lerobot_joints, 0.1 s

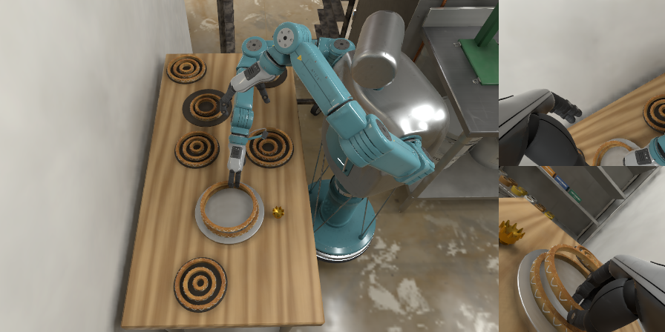R joints 95 29 -97 98 70 -29 19, 542 28 934, 14 25 -96, 47 83 29, 6, tips 15 38 124, 21 59 125, 4 59 126. L joints 143 8 -87 71 95 -96 64, 499 3 1289, 0 0 -100, -100 0 0, 96, tips 15 12 123, 21 -106 124, 4 -106 125. Torso joints 260. Base. Camera 679 612 1976, -16 -51 -84, -96 29 1
{"right_j1.pos": 95.4, "right_j2.pos": 29.4, "right_j3.pos": -97.3, "right_j4.pos": 98.3, "right_j5.pos": 69.9, "right_j6.pos": -28.6, "right_j7.pos": 18.8, "right_grip.pos": 7, "right_thumb_x.pos": 14.9, "right_thumb_y.pos": 37.5, "right_thumb_z.pos": 123.9, "right_index_x.pos": 21.3, "right_index_y.pos": 58.8, "right_index_z.pos": 125.2, "right_middle_x.pos": 4.0, "right_middle_y.pos": 59.1, "right_middle_z.pos": 125.7, "left_j1.pos": 143.4, "left_j2.pos": 7.8, "left_j3.pos": -86.5, "left_j4.pos": 71.2, "left_j5.pos": 95.0, "left_j6.pos": -96.4, "left_j7.pos": 63.8, "left_grip.pos": 100, "left_thumb_x.pos": 15.2, "left_thumb_y.pos": 12.0, "left_thumb_z.pos": 123.1, "left_index_x.pos": 21.2, "left_index_y.pos": -105.7, "left_index_z.pos": 124.2, "left_middle_x.pos": 4.1, "left_middle_y.pos": -106.2, "left_middle_z.pos": 125.3, "t1.pos": 260.3, "forward.pos": 0.0, "left.pos": 0.0, "turn_left.pos": 0.0}

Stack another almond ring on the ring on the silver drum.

{"right_j1.pos": 95.2, "right_j2.pos": 29.2, "right_j3.pos": -97.1, "right_j4.pos": 98.1, "right_j5.pos": 69.0, "right_j6.pos": -28.4, "right_j7.pos": 19.3, "right_grip.pos": 0, "right_thumb_x.pos": 14.3, "right_thumb_y.pos": 53.6, "right_thumb_z.pos": 117.9, "right_index_x.pos": 20.1, "right_index_y.pos": 47.2, "right_index_z.pos": 120.2, "right_middle_x.pos": 4.5, "right_middle_y.pos": 50.2, "right_middle_z.pos": 121.7, "left_j1.pos": 143.3, "left_j2.pos": 7.9, "left_j3.pos": -86.5, "left_j4.pos": 71.2, "left_j5.pos": 95.0, "left_j6.pos": -96.3, "left_j7.pos": 63.8, "left_grip.pos": 100, "left_thumb_x.pos": 15.2, "left_thumb_y.pos": 12.0, "left_thumb_z.pos": 123.1, "left_index_x.pos": 21.2, "left_index_y.pos": -105.7, "left_index_z.pos": 124.2, "left_middle_x.pos": 4.1, "left_middle_y.pos": -106.2, "left_middle_z.pos": 125.3, "t1.pos": 260.3, "forward.pos": 0.0, "left.pos": 0.1, "turn_left.pos": 0.0}
